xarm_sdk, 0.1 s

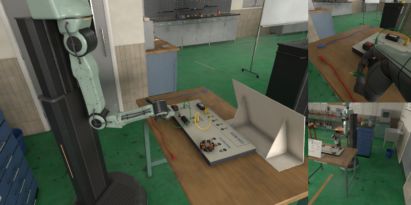R 326 270 31, -50 20 -84, 38 93 0, 0, tips 21 42 129, 28 65 131, 8 53 79, -14 49 70. Base. Camera 759 -650 700, -40 78 -48, 90 43 -5
arm.set_servo_cartesian([325.8, 269.7, 30.7, -180.0, -32.8, 157.8])
arm.set_gripper_position(0)
arm.move_thumb(20.8, 42.1, 128.7)
arm.move_index(28.3, 65.0, 130.6)
arm.move_middle(8.1, 52.9, 78.7)
arm.move_ring(-13.6, 49.5, 70.5)
base.move(0.0, 0.0, 0.0)

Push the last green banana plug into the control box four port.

arm.set_servo_cartesian([325.6, 269.6, 38.3, -179.9, -33.0, 157.9])
arm.move_thumb(23.6, 51.6, 124.0)
arm.move_index(26.8, 56.3, 125.8)
arm.move_middle(8.1, 53.4, 76.5)
arm.move_ring(-13.6, 50.1, 68.4)
base.move(-0.2, 0.0, 0.0)
